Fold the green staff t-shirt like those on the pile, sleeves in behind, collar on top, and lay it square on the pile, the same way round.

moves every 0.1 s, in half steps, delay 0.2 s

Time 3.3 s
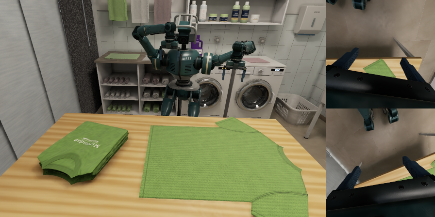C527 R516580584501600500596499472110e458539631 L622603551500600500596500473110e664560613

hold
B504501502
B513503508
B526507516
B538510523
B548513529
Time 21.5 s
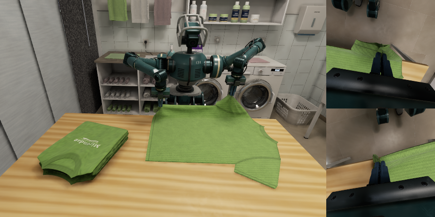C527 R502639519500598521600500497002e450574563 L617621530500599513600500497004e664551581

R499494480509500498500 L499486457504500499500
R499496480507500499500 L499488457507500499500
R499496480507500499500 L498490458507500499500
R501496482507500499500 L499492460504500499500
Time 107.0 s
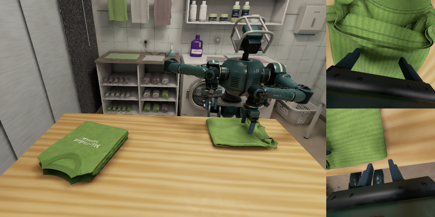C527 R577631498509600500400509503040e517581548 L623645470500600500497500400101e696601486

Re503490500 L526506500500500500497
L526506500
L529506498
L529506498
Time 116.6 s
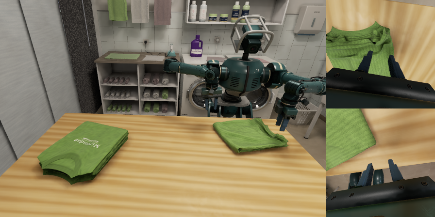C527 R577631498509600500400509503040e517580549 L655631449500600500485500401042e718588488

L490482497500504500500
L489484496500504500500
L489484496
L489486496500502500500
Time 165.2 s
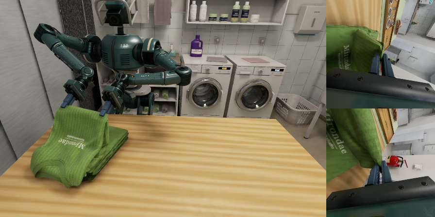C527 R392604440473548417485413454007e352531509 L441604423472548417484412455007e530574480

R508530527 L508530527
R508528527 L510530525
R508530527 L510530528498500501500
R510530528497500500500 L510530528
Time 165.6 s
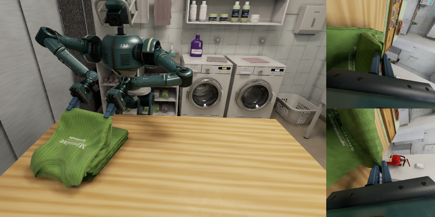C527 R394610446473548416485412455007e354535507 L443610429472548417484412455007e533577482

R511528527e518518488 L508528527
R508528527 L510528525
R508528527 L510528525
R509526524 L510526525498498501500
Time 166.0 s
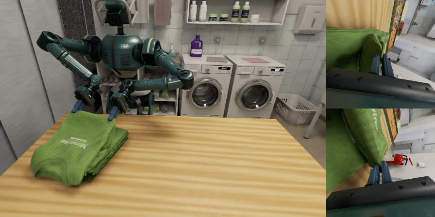C527 R396617452473547416485412456007e356539504 L445617435472547416485412456007e535581485

R507524522498500501500 L509526524
R509524524 L507524525
R509524524 L507522522
R507522522 L507522522
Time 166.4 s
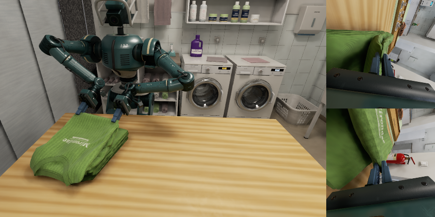C527 R398622457473546416485411456007e359544502 L447623441473546416485411456007e536584487

R506522521498500501500 L506522521498500501500
R505520519 L506520521
R506518518 L506516518
R505516516 L505516516e502502503
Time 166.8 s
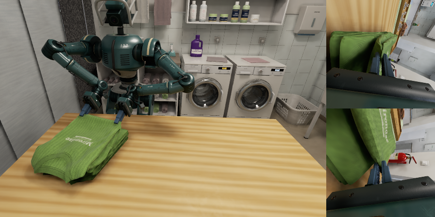C527 R399628462473546415485411457007e362549500 L448628446472546416486411457007e537587489

R504514515 L506514513
R504512512 L504512512
R504510512 L504512512
R503510510 L503510510498500501500
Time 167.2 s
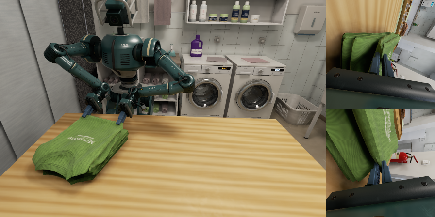C527 R401631466472546415486411457007e364553499 L450631449472545415486411457007e538588490

R502506506498500501500
hold
hold
hold
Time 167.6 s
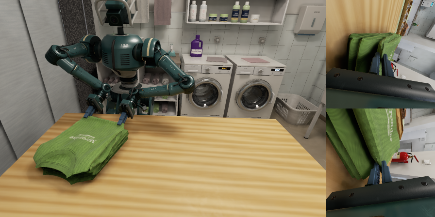C527 R401633468472545415486411457007e365555499 L450633451472545415486411457007e538590491

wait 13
R501502502500502500500 L501502502500502500500
R502504503 L502502503
R502504506 L505504506
R502506506 L505506506
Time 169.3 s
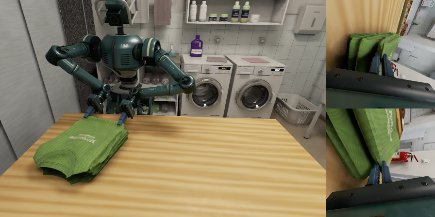C527 R401633468472545415486411458007e365556499 L450633451472545415486411457007e538590492

R503508508502500499500 L505508509
R505508509 L505508509
R505506509 L505508509502500499500
R505506509 L505508509
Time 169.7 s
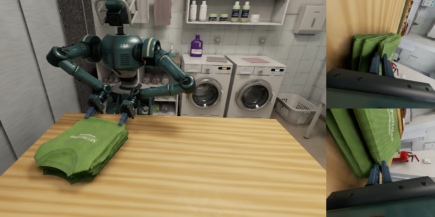C527 R402635469471546416485411457007e366557499 L451635453471545415485411457007e539590492

R503508510 L503506510
R503508510 L503506510
R505506509 L503506510
R503506508 L505506509
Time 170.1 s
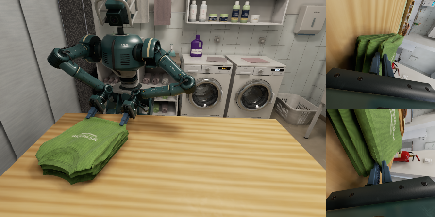C527 R403636471471546416485411457007e367559498 L452636455472546416485411457008e540591493

R502504506 L502504506
R501502504 L501502504
hold
hold
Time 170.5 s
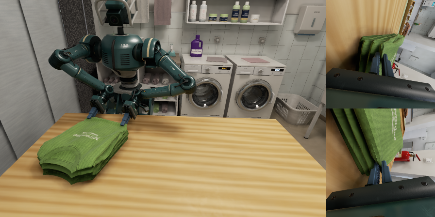C527 R403637473472546416485411457007e368561498 L453637457472546416485411457008e540591494

hold
R501498502500498500515 L501498502498498501514
R501494502 L501494502
R500496500500500503500
R500498500
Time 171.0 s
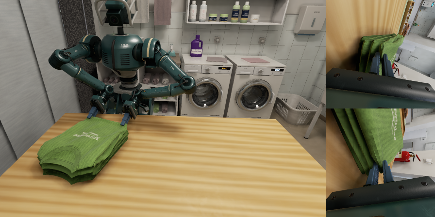C527 R404637473472546415485411457017e368561498 L453637457472545415486411457013e540592494

R500500500500500500500
hold
R501500504 L500500503
R502500506 L502502506
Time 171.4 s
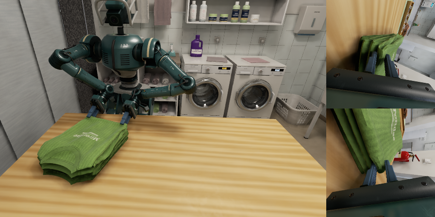C527 R404637473472545415486411457022e369560498 L453637457472545415486411457022e540592494

R503502510502500499500 L503502510503500500500
R504504512 L504502512
R504502515503500500500 L506502513502500499500
R504502515503500500500 L504502515502500499500
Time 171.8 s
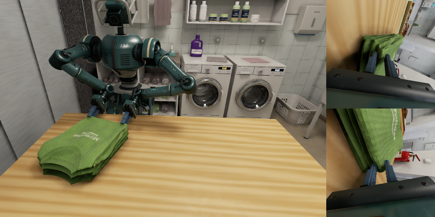C527 R404637475472546416485411456022e369561498 L453637459472546416486411456022e540592495

R506502513503500500500 L504502515504500499500
R507502515504500499500 L505502516
R505500516503500498500 L507500515503500498500
R505500516503500498500e503494498 L507500515504500499500
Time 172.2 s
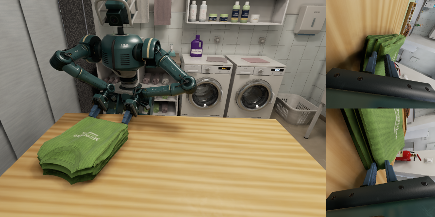C527 R405638478472548417486412455022e369562498 L454637462472548417485412455022e541592496

R506500513506500498500 L506500513504500499500
R504500512 L504502515506500498500
R503500510504500499500 L503502513506500498500
R503500510506500498500 L503500510504500499500
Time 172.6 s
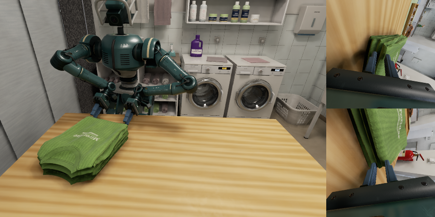C527 R406637482473551418484414451022e370562498 L456637465473551418484414452022e542592496

R502500509 L503500508504500499500
R502500506503500500500 L502500506
L500500503502500499500
R501500502502500499500 Le498498494
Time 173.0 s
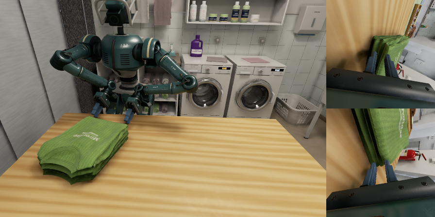C527 R407638484473554420483416449022e370562498 L456638467473554420483416449022e543591497

hold
hold
R500496500504500499500 L502494499504500499503
R500492500510500497504 L502492499510500497505
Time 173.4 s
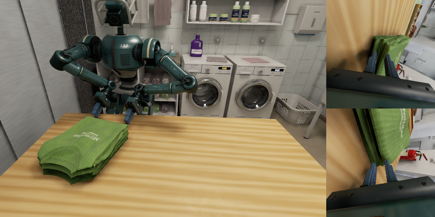C527 R407638484473555421483416448022e370562498 L456638468474554420483416448022e542591496

R497490500513500494500 L500490500513500494500
R499488498515500493504 L500488500515500493504
R500484500516500495500 L500484500516500495500
R501482502518500494504 L500482500518500494503
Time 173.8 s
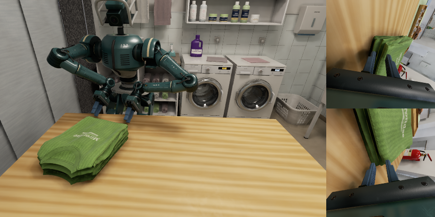C527 R407636484475561425481421442030e366559499 L456636467475561425481421442030e543589495

R500480500519500492500 L500478500519502492500
R499476498521500494507 L499476498521502494507
R499472498518500494500 L500472497518500494500
R498468497513500494508 L500468497516500495509
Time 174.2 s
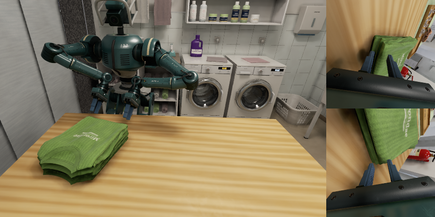C527 R407631484478573435477431431038e359552501 L456631467478572434477431432038e542584492

R495462497512500496500 L501464494512500496500
R493458495510500497509 L503460490509500495509
R491456495510500497500 L503456490510500497500e498462488
R491454495510500497509 L504452489512500496509e500464490
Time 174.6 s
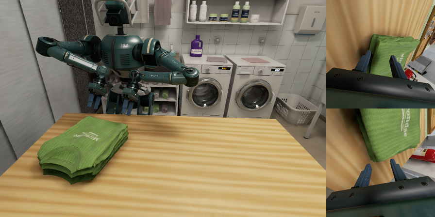C527 R406624483481580443475440424053e351545505 L456624466481580443474440425054e542579490

R491450495510500497500 L504450489512500496500e498466491
R491450492510500497509 L504450489510500497509
R491450492509500498500e479466525 L503448488508500497500
R493448491506500498509e486464524 L503448488506500498509
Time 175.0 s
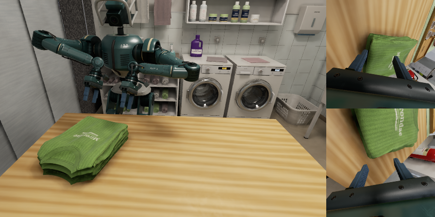C527 R404613482483585449473447420071e345538510 L457613464483585450473447420071e542571488

R495448491e486472521 L503450488
R495448491503500500509e488478520 L504450486502498499509
R494450489503502500500e491478517 L504450486
R494450489502502499507e491478517 L504450486502500499507
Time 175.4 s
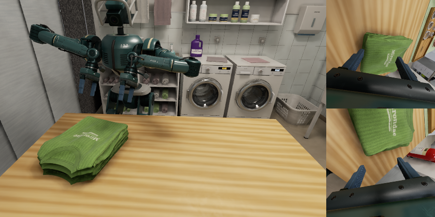C527 R403602480485587453473450418088e341531515 L458602461484587453472450418088e541565487

R496452488502500499500 L504452486
R497454490502500499506 L504454486502500499506
R495456491 L503458488
R497460492501500502505 L504462489503500500505
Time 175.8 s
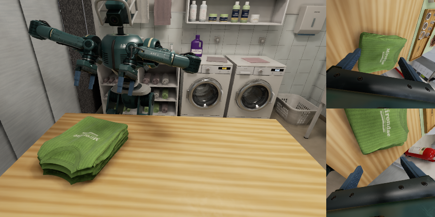C527 R402591478485588454472452417103e338527519 L459591459485587454472452417103e541560486

R498464491 L504464489
R499470493 L503470490
R499484496 L501482494
R499496498
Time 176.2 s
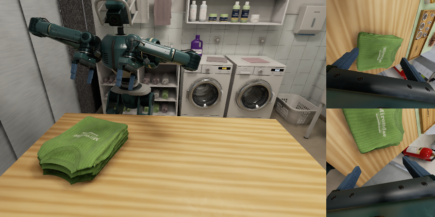C527 R401582476485588455472452417110e338524521 L460582456484588455472453416110e540557485

hold
R500500500
R499500498502500499496 L500502497500500500496
R490504487 L499506486502500499500
R477508475502500499492 L500512472502500499494
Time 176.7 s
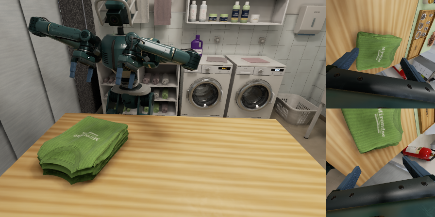C527 R401581475485588455472453417110e338523522 L460581456485588455472453416110e539556485

R470512465502500499500 L499516463502500499500
R469514464503500498494 L500518459503500498494
R466518460504500499500 L500520454504500499500
R464522457504500499493e488516502 L500524452504500499493
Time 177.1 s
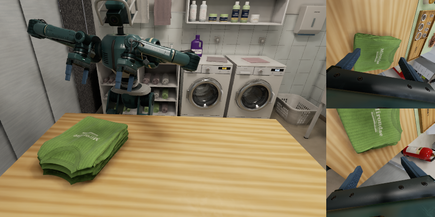C527 R397582471485589456472454416102e335526522 L460583450485589456472454416101e539557484

R464524455 L499526450
R463526453503500498493 L497528448502500499493
R461530451504500499500 L499532447504500499500
R461532451504500499493 L499536447506500498492
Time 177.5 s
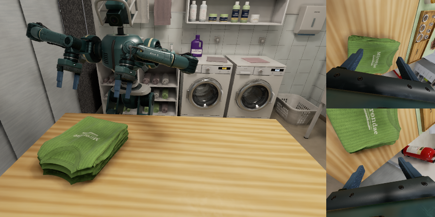C527 R389587461486590459471457415089e332530522 L460588440486590459471457415088e536560483

R463536453504500499500 L499540450
R464538455505500496492 L497542451503500498492
R467542455505500496500 L497542451504500499500
R468544454504500499492 L497544454504500499492
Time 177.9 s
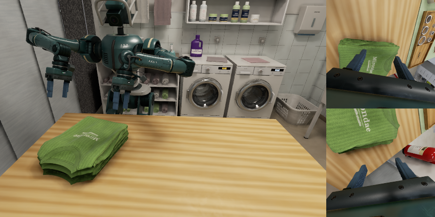C527 R380595450487592463471461413070e331536521 L459597427488592463470461413069e533563480

R472544456504500499500 L496546457503500498500
R475544459504500499493 L495548461503500498494
R477546462503500498500 L494548464504500499500e472512487
R480548462503500498495 L494550467504500499495e473510488
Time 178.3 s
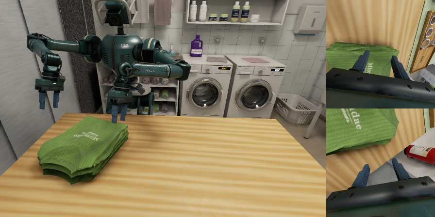C527 R373605440489594467470465411055e332543517 L459607417489593466470465412053e527567477

R481550464504500499500 L492550468504500499500
R482554468504500499495 L495552471503500498495
R484556470 L494554474502498499500
R485556471502500499495 L494554477503498500495
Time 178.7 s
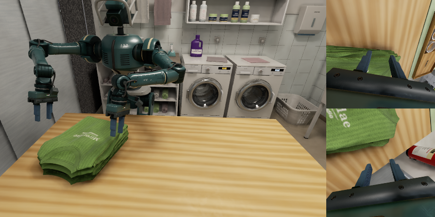C527 R369615432490595470470468410047e336550513 L457617410490595470469468410046e521570475

R489554476 L495552478503500500500
R490554477502500499496 L498550481502500499497
R492552481503500500500 L498548484502500499500
R494548482503500500497 L496546485502500499497
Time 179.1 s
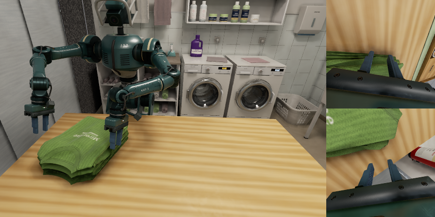C527 R365629426491596472469470410033e340558509 L456630405491596472470471409033e515575473

R496542485502500499500 L496540488502500499500
R496536488502500499500 L497534492
R498520494 L499520496
R500506497 L499506498500500500500
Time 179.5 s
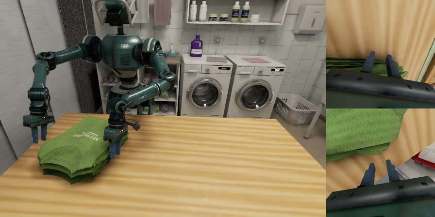C527 R364639422491596474469473409030e346565506 L456640402492596473469472409030e510579473

L500498500
hold
hold
hold
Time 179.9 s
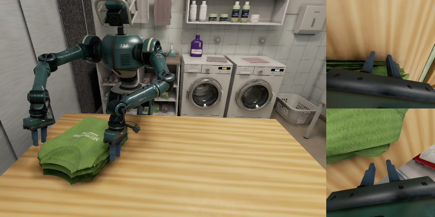C527 R364641422491596474469473409030e347567505 L455642401492596473469472409030e508580473

R503500500 L498500501
R507500499 L494500502
R510500497 L490500503
R510498497 L488500504
R512500498 L488500504
R510498500 L490500503501500502500
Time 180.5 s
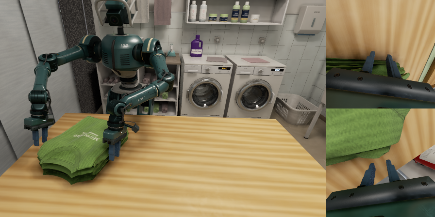C527 R365640421491596474469473409030e348567505 L454641402492596473469472409030e508580473

R509500498 L490500503
R510500497 L488500504
R510500497 L488500504
R510498497 L490498503
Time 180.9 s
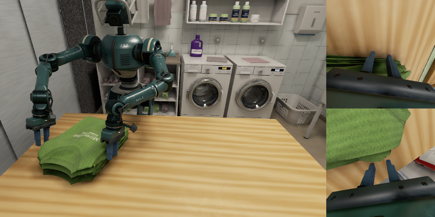C527 R367640421491596474469473409030e350567504 L452641402491596474470472409030e507580472

R510498497 L490498503
R510498497 L490498503
R510498497 L490500503
R513500497 L488500504
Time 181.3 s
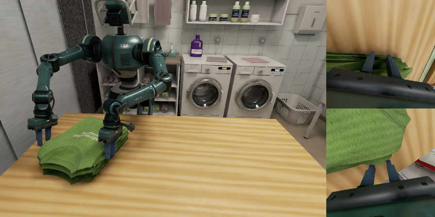C527 R370640420491596474469473409030e351567503 L449641403491596474470473409030e505580472

R513500497 L488498504
R510500497 L490498503
R509498495 L490496503e495492497
R510498497 L488496504
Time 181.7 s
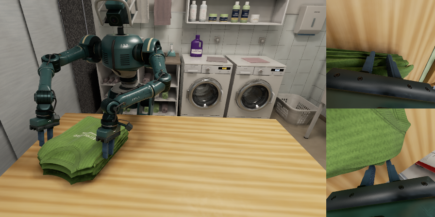C527 R372640420491596474469473409030e353567503 L447641404491596474470473409030e504580472

R510498497 L488494504
R510498497 L488496504
R508498497 L490496503
R503500498
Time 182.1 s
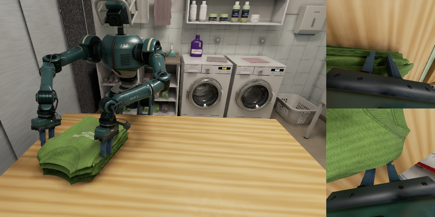C527 R374639419491596474469473409030e355567502 L445640405491596474469472409030e503579472

hold
hold
hold
hold
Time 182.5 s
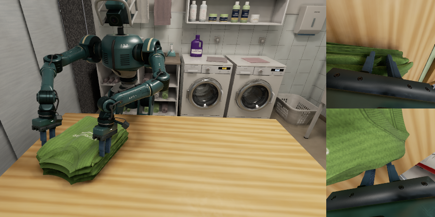C527 R375639419491596474469473409030e356567502 L444640405491596474469473409030e502579471

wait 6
R488500504 L510500497
R475500507 L522500493
R466498509 L530500489
R467498510 L533498490
R472498510 L528498490
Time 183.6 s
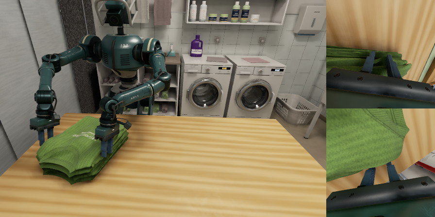C527 R372639420491596474469473409030e354567502 L447639404491596474469472409030e504579472

R479496509500498500500 L523496494
R483484508 L519488495
R486472508 L516478498
R490458510e479466509 L514466499
